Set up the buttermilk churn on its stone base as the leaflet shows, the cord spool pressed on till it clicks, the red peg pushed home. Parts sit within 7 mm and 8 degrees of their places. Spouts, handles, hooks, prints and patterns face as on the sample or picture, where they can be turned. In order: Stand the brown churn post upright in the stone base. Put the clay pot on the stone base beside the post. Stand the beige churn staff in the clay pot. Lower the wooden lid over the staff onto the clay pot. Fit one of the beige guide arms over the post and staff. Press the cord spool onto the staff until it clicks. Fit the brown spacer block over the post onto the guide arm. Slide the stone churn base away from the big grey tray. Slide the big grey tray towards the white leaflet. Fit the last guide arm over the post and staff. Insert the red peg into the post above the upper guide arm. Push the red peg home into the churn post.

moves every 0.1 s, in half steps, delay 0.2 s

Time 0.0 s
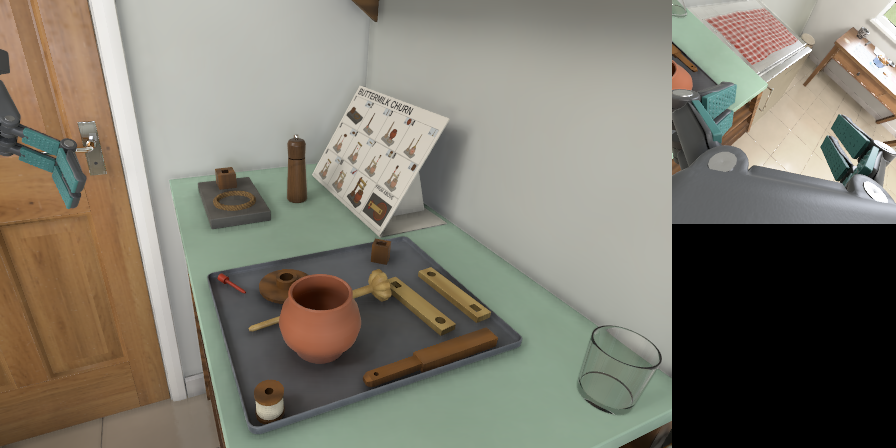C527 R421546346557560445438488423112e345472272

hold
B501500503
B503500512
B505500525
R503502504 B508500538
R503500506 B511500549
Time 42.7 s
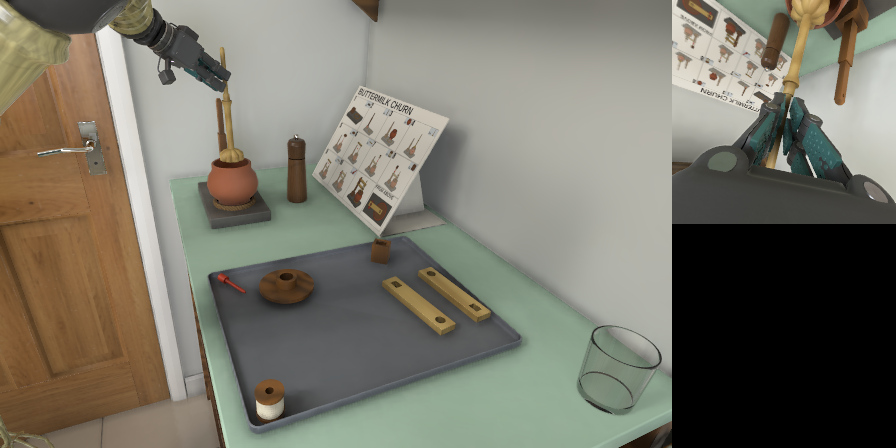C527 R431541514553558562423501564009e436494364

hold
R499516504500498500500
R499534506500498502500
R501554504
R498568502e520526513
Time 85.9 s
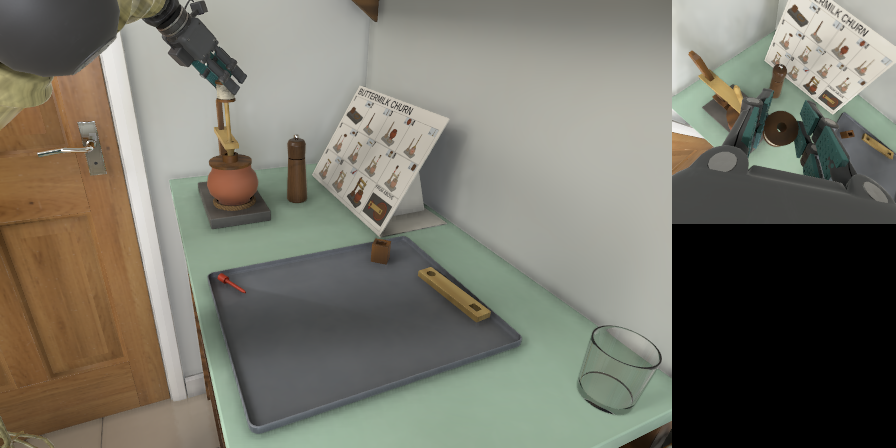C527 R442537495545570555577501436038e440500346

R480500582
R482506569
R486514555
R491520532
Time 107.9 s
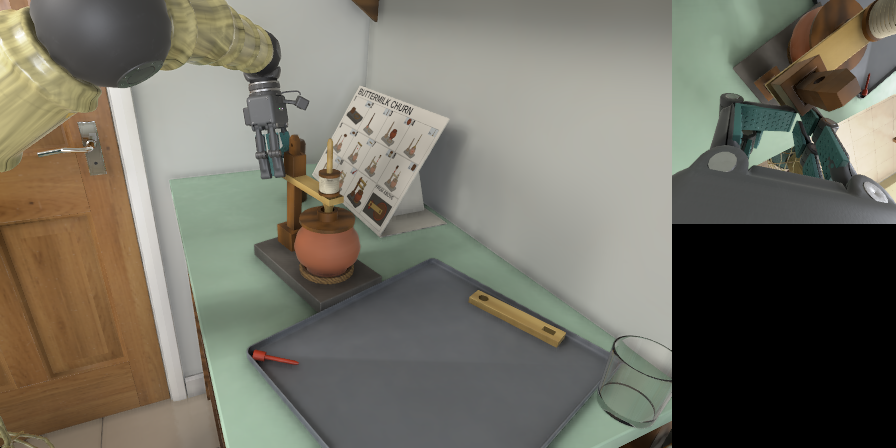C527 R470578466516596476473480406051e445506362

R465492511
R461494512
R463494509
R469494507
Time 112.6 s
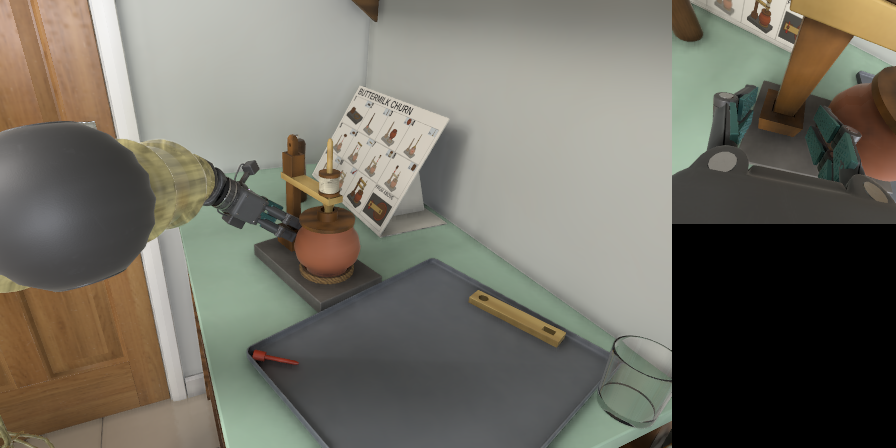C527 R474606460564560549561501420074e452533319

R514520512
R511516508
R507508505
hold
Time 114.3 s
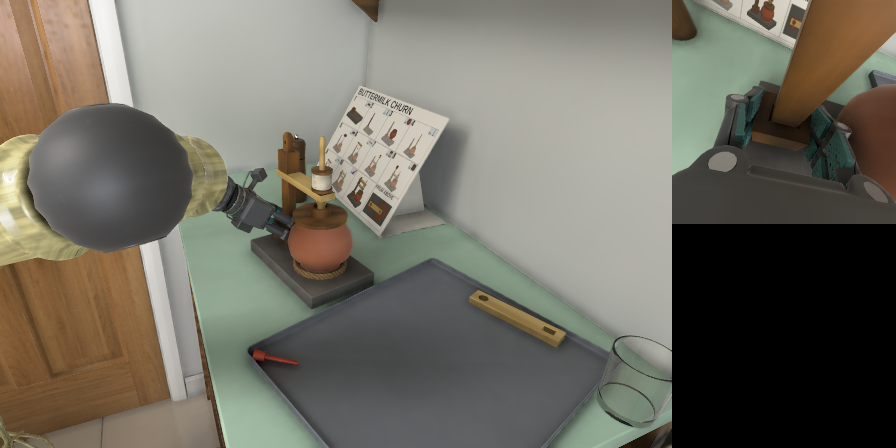C527 R475613469565560547558501419060e456532333

R453498566500502500500
R453498566500502500500
R453498568500502500500
R455498567500502500500
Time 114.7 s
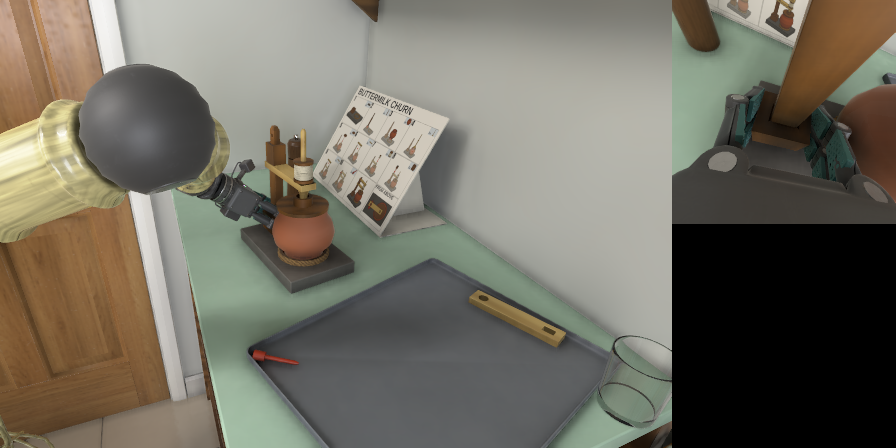C527 R467613482567560544554501416060e456527352

R453498566500502500500
R455496565500502498500
R453496566500502498500
R455496565500504498500
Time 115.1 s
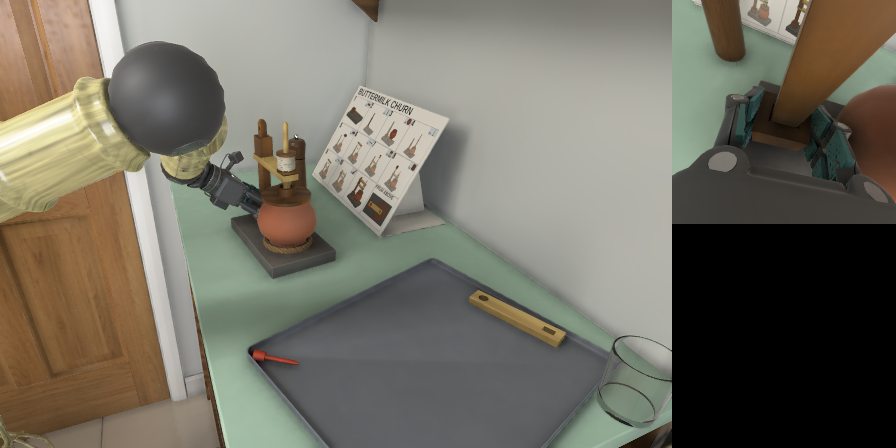C527 R458613495568560542551501414060e455524370

R453496566500504498500
R455496565
R453496566500502498500
R455496565500504498500
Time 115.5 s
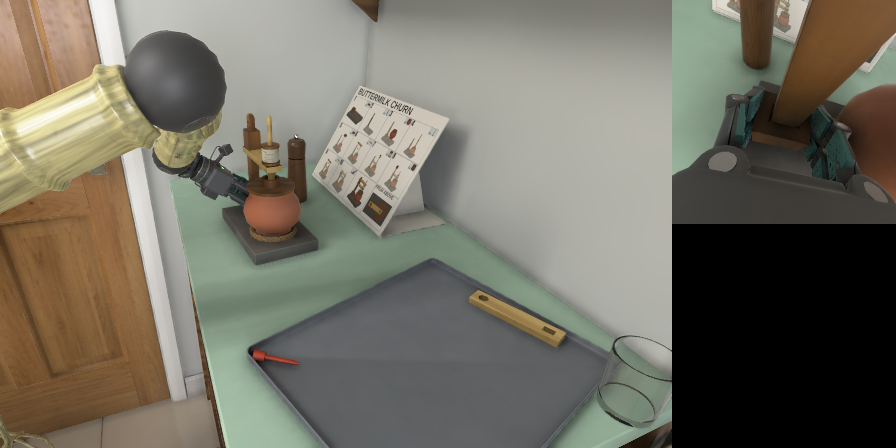C527 R449613508570560539548501412060e451523388

R453496566500504498500
R453494566500502498500
R453494566500502498500
R455494565500504498500
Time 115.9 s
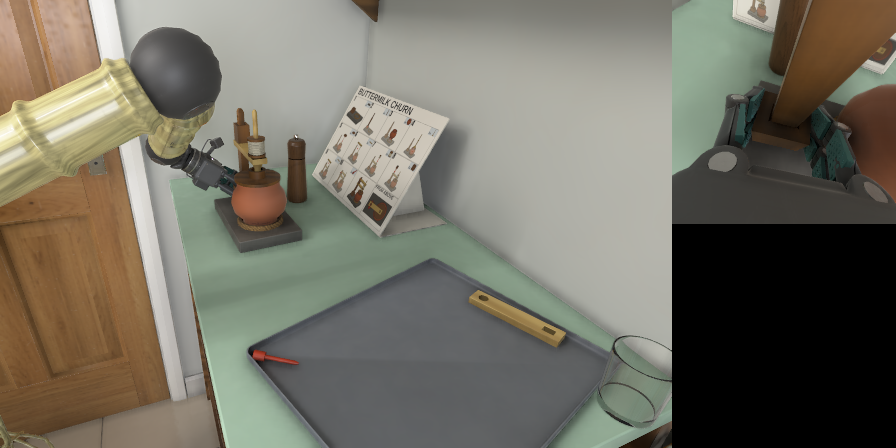C527 R440613521571560536544501410060e445523404

R453494564500504498500
R454494561500504498500
R458494559500502498500
R465494550500502498500
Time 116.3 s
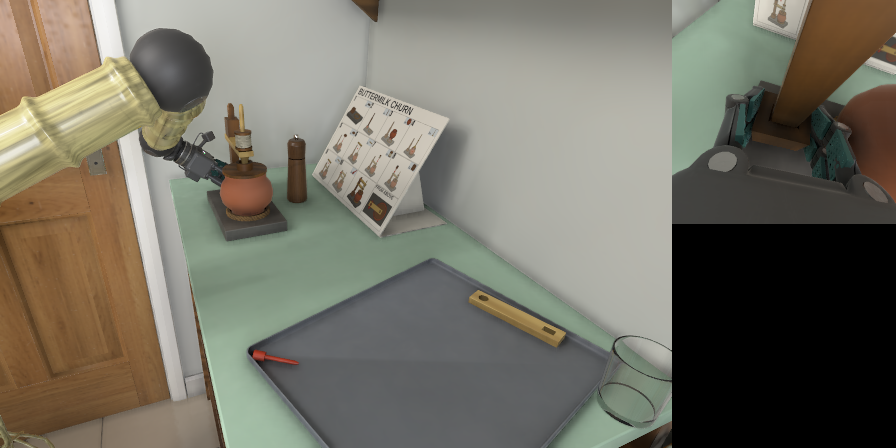C527 R432613534573560533541501409060e438525419

R469494539
R476494530500502498500
R481494523
R488494514
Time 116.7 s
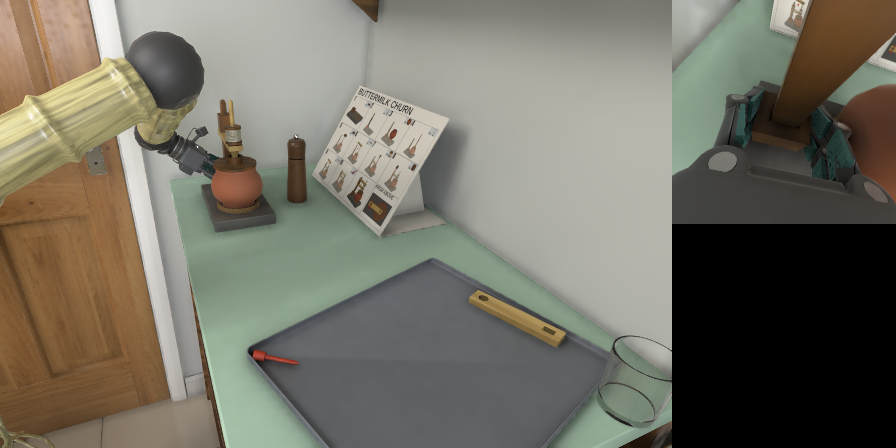C527 R425613544573560532539501408060e432526430

hold
hold
hold
hold
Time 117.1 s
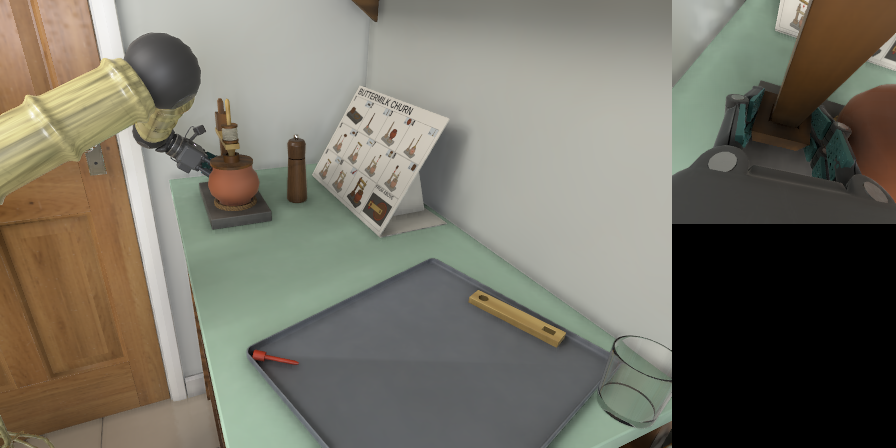C527 R423613547574560531538501408060e430527433

R494494503500500498514
hold
hold
hold
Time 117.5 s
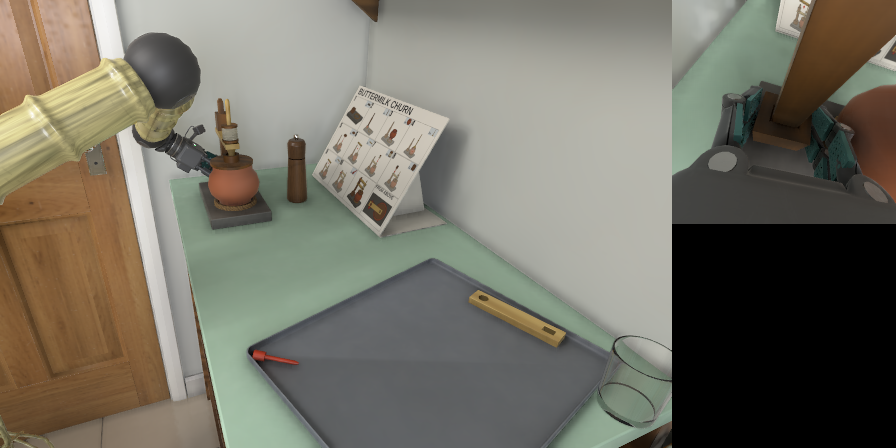C527 R422613547574560531538501408073e430527433

hold
hold
R493492497
R485480492
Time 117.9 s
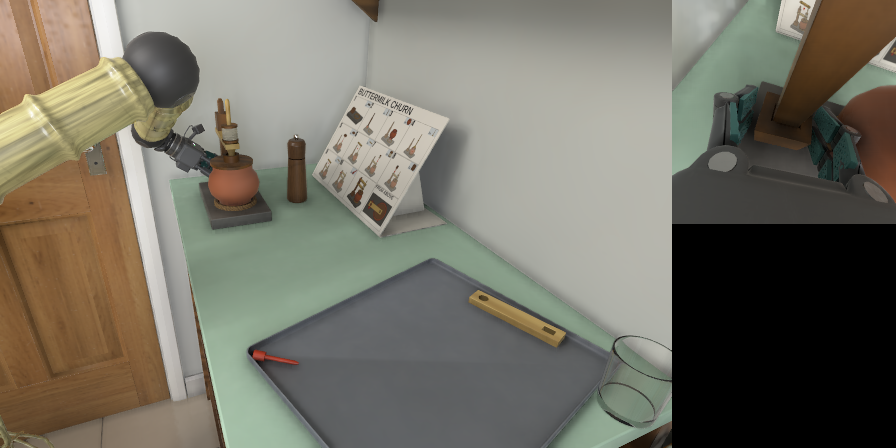C527 R422612547574560531538501408074e430527433

R474468488500500502500
R465460483
R461452482
R455442480
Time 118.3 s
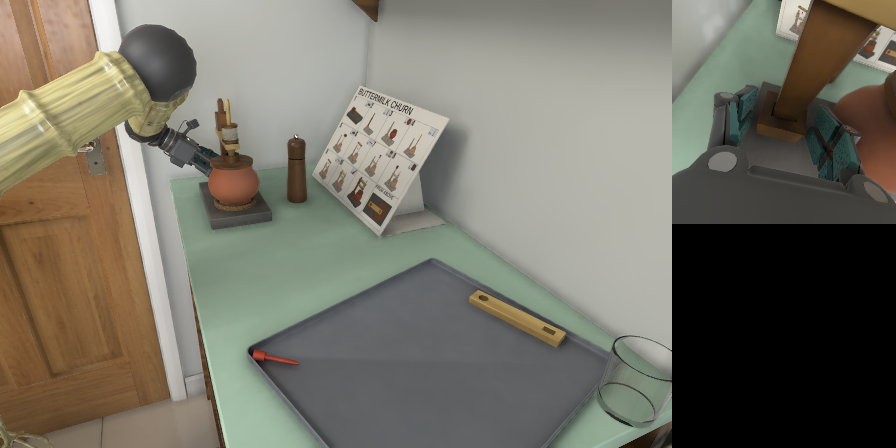C527 R419609546574560531538501408074e429524432

R455434472
R462422459498500502500
R477416443495498507500
R497414424493498509500
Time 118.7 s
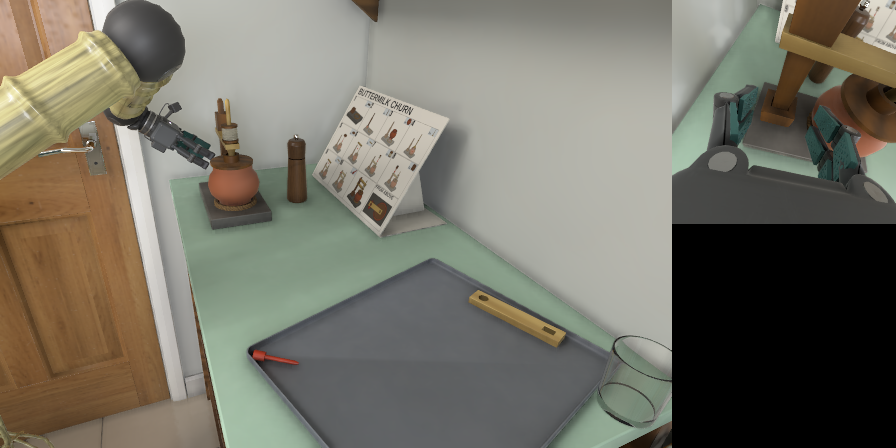C527 R410597541574560531538501408074e427516429

R513422411492498511500
R524434403490496514500
R533450398490496514500e547488380
R543462393490496516500e550502373
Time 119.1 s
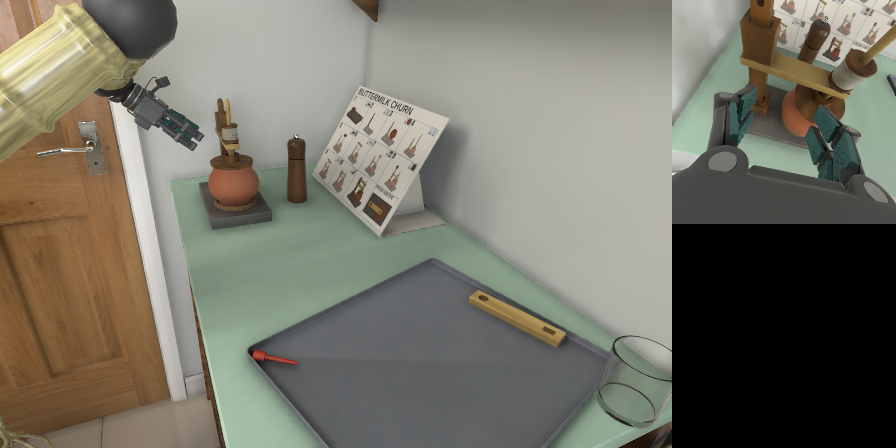C527 R409577523569566530541499409074e430505412

R551476393488496516500e550512371
R557486393488496516500e546520372
R561496396488496516500e544530372
R566504397488496516500
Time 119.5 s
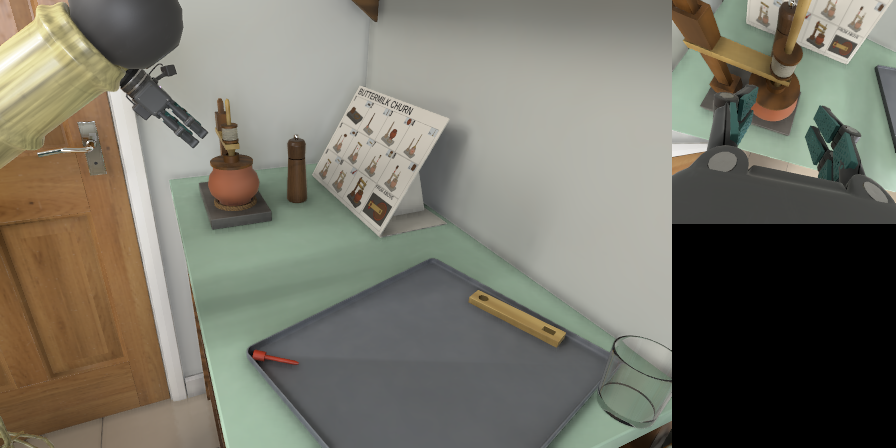C527 R418570501560575528544497410074e441505386

R568514399490496516500
R571520403490496516500
R573524406490494516460e526562385
R574528410490494516460
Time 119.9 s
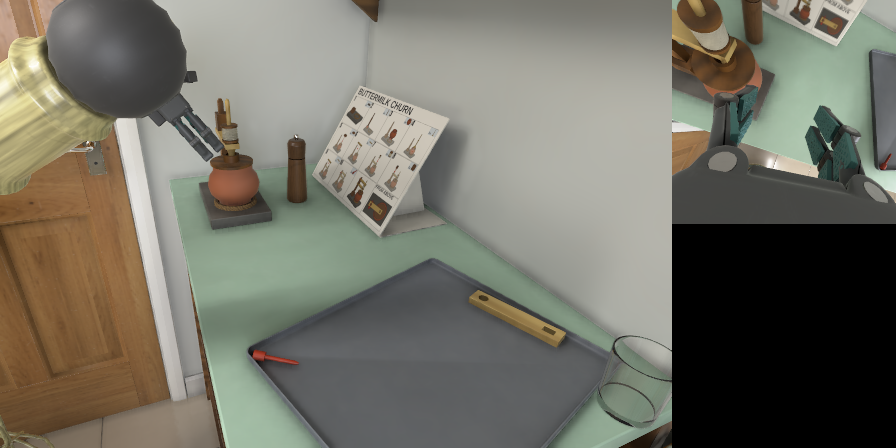C527 R432572479550583524548496412074e449512358

R576532412490496514460
R577536416490496514472
R577538420492494513500
R577542422492494513500
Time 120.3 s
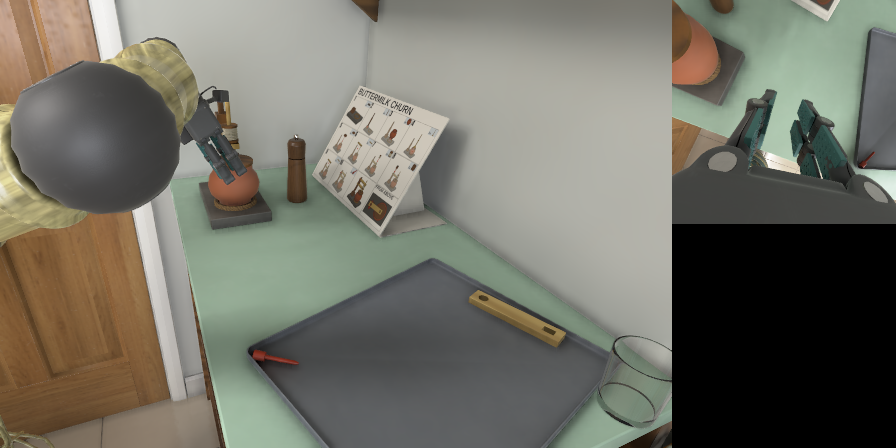C527 R449578460540590520552496415028e453525334

R580544426492496513500e499566427
R583546429492496513500e497562438
R583548433492494513500
R584548437494494513500
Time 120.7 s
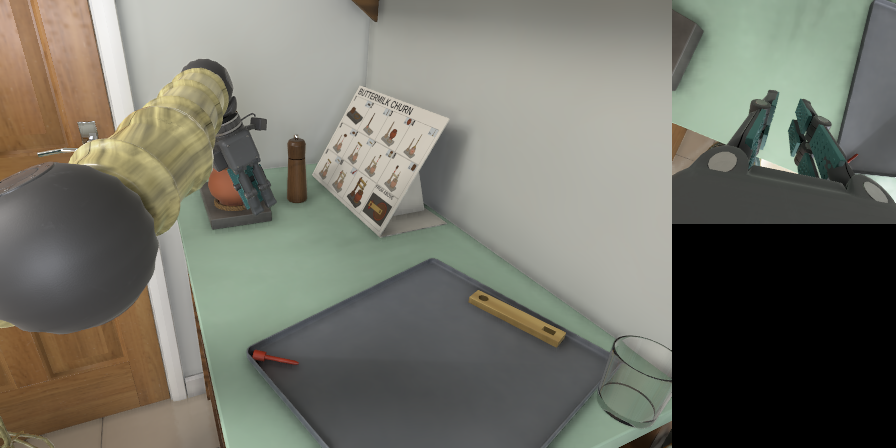C527 R466587443529594516556497417026e453539315

R586550441494496511500
R589554446494496511500
R590554454494494511500
R591554458494496511500
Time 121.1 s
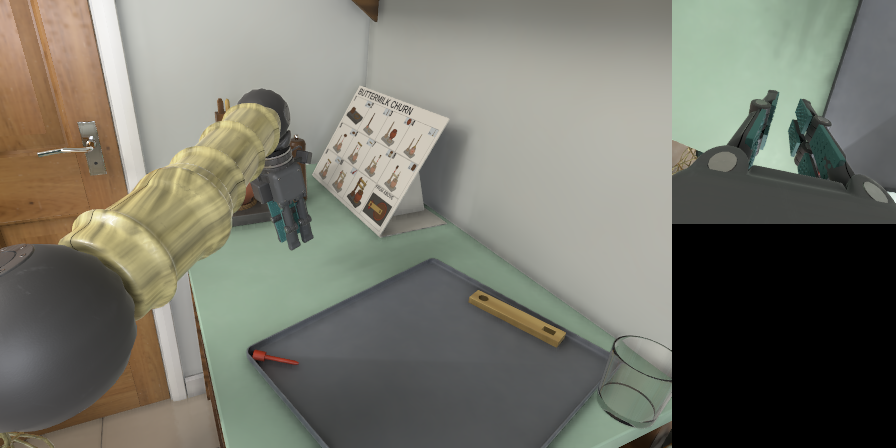C527 R483597431520597513559498420026e452549305

R582548470495496509500
R570542480495496507500
R551530490497498505500
R534518497
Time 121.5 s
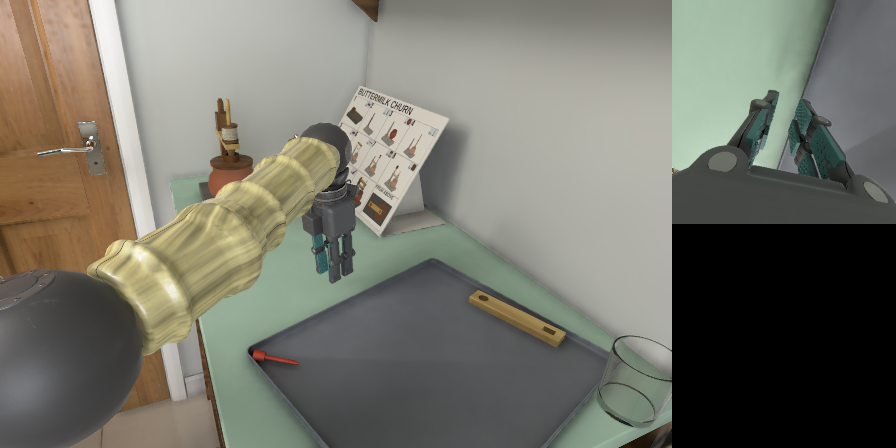C527 R502609421510599509562501422026e452553304

R518508499
R506502499
hold
hold
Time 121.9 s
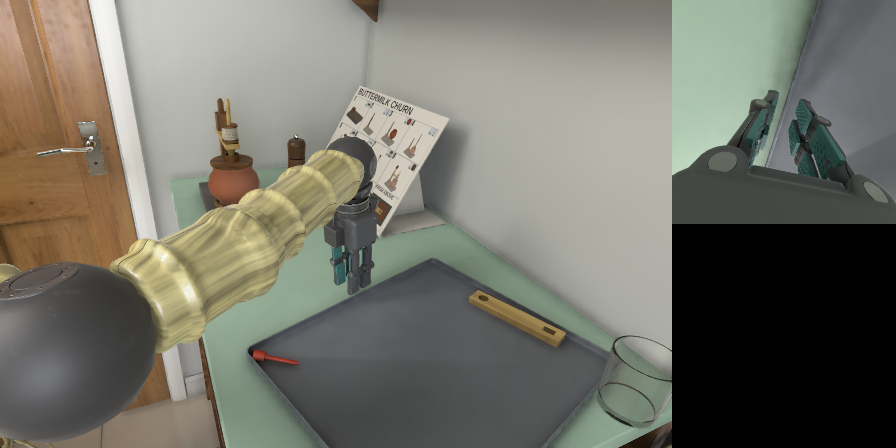C527 R511614420508599508563501423026e454554307

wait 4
R496498503
hold
hold
hold
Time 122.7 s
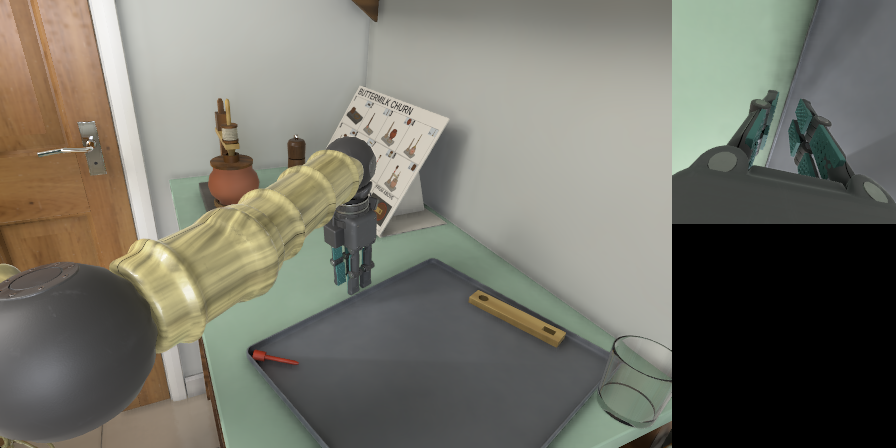C527 R511614420508599508563501422026e454554307

R506510501498498500500
R510524502
R511532504e508514511
R505530503
R500526500
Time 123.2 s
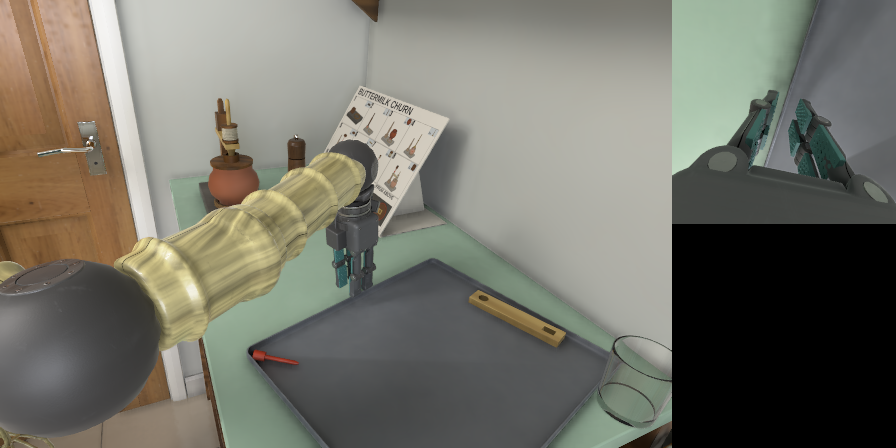C527 R512616420508599507564500423026e454554308

R498518500
R498510500
hold
hold
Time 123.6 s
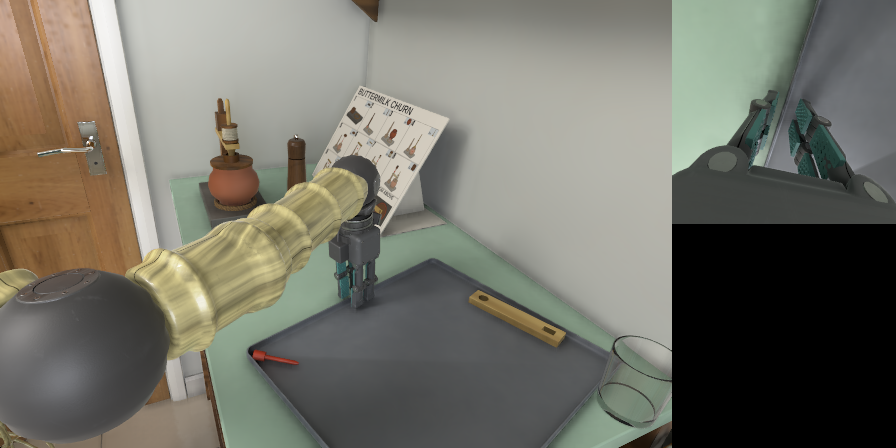C527 R513622420508599507564500423026e455556309

R498498500500500500474
hold
R498498502
hold
